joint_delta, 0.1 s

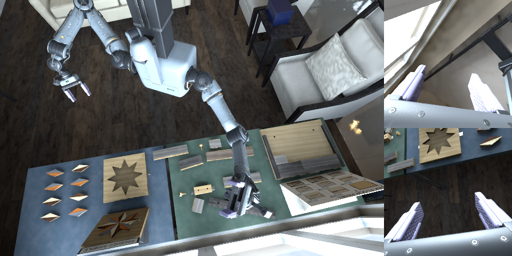R joints 48 134 -49 131 -40 45 -89, 294 -436 342, 35 45 -82, 56 -80 -20, 94. L joints 56 50 -14 68 16 51 -40, 592 508 717, 25 -40 88, -97 -3 26, 79. Torso joints 431. Base. Camera 670 445 1331, -37 -17 -91, -35 94 -4

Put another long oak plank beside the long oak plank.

L470530454492504521447500 B500500500
